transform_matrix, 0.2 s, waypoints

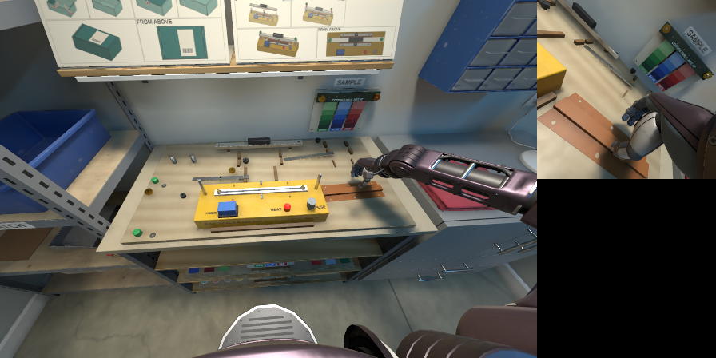R 509 -340 81, 1 0 -100, 100 4 1, 36, tips 13 15 104, 17 64 105, 3 63 105, -10 65 102, -23 66 92. Base. Camera 129 -9 544, 66 -4 -75, -7 -100 0
matrix: -0.037 0.999 0.005 0.509 0.999 0.037 0.002 -0.340 0.002 0.005 -1.000 0.081; gripper: 0.036; thumb: 0.013 0.015 0.104; index: 0.017 0.064 0.105; middle: 0.003 0.063 0.105; ring: -0.010 0.065 0.102; little: -0.023 0.066 0.092
base: 0.000 0.000 0.000

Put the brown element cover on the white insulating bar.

matrix: -0.039 0.999 0.007 0.509 0.999 0.039 0.000 -0.339 -0.001 0.007 -1.000 0.070; little: -0.023 0.065 0.092
base: 0.001 0.001 0.000
